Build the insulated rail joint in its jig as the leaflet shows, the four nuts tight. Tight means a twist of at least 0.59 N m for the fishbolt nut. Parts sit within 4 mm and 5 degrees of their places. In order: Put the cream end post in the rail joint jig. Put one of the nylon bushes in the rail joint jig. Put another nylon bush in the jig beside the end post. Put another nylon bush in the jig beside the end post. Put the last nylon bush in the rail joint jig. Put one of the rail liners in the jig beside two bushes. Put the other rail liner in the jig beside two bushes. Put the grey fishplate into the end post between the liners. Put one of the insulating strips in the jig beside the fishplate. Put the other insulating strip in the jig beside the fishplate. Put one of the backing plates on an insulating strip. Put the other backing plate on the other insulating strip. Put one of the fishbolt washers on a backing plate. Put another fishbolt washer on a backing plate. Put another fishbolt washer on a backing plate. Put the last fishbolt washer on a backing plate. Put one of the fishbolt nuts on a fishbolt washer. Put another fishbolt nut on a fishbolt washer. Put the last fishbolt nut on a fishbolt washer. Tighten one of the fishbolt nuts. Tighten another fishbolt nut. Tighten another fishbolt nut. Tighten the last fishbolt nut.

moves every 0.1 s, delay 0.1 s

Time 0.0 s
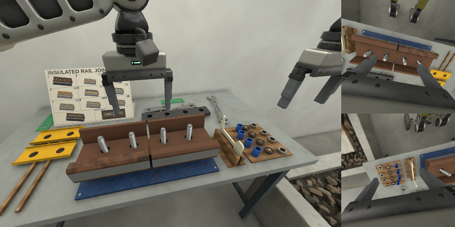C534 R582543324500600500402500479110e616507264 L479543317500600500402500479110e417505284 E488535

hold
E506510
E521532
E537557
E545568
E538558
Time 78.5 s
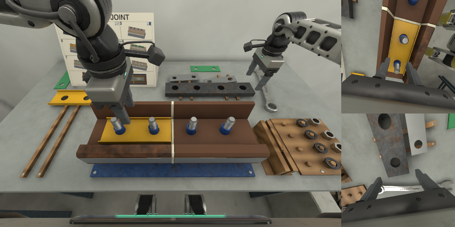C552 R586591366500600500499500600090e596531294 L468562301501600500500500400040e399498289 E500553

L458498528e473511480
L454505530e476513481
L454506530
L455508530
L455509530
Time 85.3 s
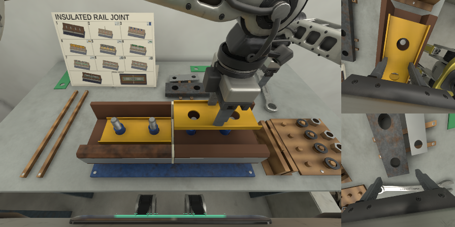C552 R586592365500600500499500600090e596531294 L524564299500600500501500400056e452495301 E500553

hold
hold
hold
L500504501
L500509501
L500513501
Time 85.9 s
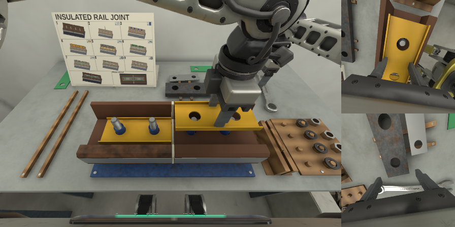C552 R586592365500600500499500600090e596531294 L524565299500600500501500400056e453495301 E500553

L500515500
L500518500
L500520500
L500517500
L500513500
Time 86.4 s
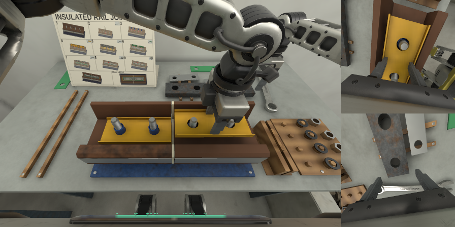C552 R586592365500600500499500600090e596531294 L524574299500600500501500400056e454500302 E500553

L500511500
L500512500
L500513500
L500511500
L500506500
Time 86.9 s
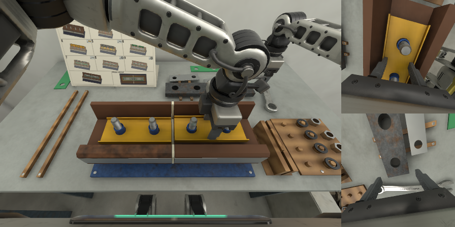C552 R586592365500600500499500600090e596531294 L524581299500600500501500400056e455503303 E500553

hold
L500501500
L500500500500500500490
L500500500500500500490
L500500500500500500490
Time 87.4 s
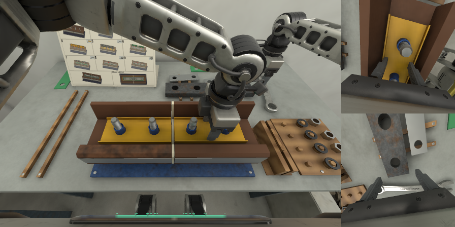C552 R586592365500600500499500600090e596531294 L524582299500600500501500400046e456504304 E500553

L500500500
hold
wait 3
L500491500
L500481500
L500467500
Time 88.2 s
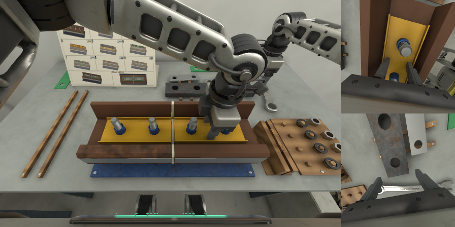C552 R586592365500600500499500600090e596531294 L524581299500600500501500400045e455503303 E500553

L499457502e493478493
L494458512
L489466525500500500540
L483483538500501500540
L479499546500501500534
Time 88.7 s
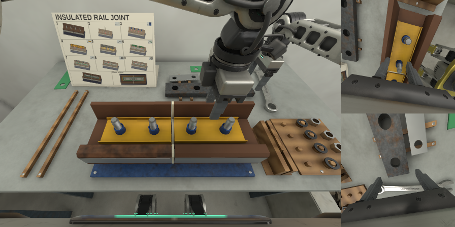C552 R586592366500600500499500600090e596531294 L521561305500600500501500400056e450495301 E500553

L477508549
L477509550
L478513549
L479519547
L480526543
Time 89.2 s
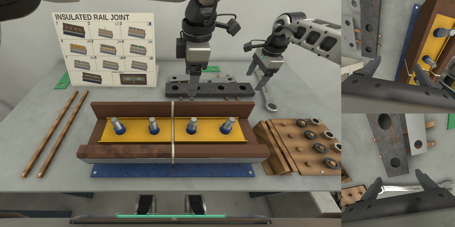C552 R586592365500600500499500600090e596531294 L509564331500600500500500400090e442502305 E500553

L481530541
L482534539
L484535538
L485534536
L486531532
